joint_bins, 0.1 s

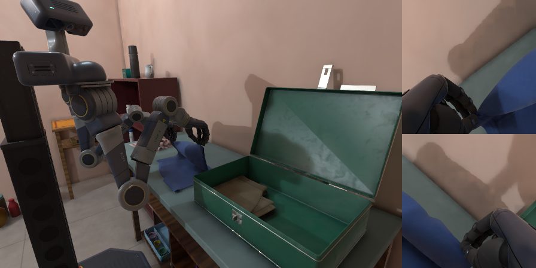R joints 58 26 -49 130 27 -93 4, 444 -228 168, 23 3 -97, 96 14 23, 0, tips 15 51 120, 22 55 125, 5 56 124, -13 51 122, -28 54 109. L joints -66 12 34 118 -31 -77 22, 464 46 112, 31 0 -95, -95 0 -31, 0, tips 16 -44 122, 20 -59 125, 5 -58 125, -12 -53 122, -28 -55 109. Torso joints 531. Base. Camera -27 -923 450, 55 79 -28, 81 -58 -3

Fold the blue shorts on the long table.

142 108 126 136 128 130 108 1 128 128 128 128 128 128 128 128 128 128 128 128 128 128 128 123 117 125 132 125 131 140 0 128 128 128 128 128 128 128 128 128 128 128 128 128 128 128 128 128 128 128
